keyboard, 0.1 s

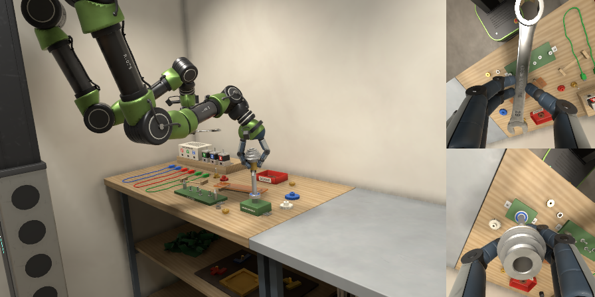R 81 324 1259, 0 100 0, -98 0 21, 14, tips 0 -18 144, 12 15 146, -12 11 145. L -143 220 1441, 0 100 -9, -9 9 99, 13, tips 0 15 144, 12 -15 146, -12 -15 146. Base. Camera 498, -2 20 98, 100 8 0

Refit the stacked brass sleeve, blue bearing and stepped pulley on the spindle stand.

R> a1 f5 w1 x14 L> x13
